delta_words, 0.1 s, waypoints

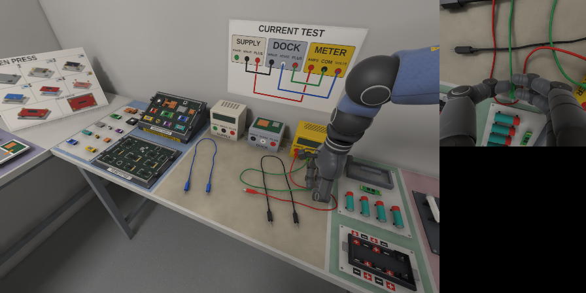R 292 503 374, 0 100 0, 22 0 98, 2, tips 0 -14 158, 15 7 161, -15 14 160. Camera 529, 0 65 76, 100 0 0

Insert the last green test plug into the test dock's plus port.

R left 6 up 19 away 7 close 2t500509495i500491495m500491496
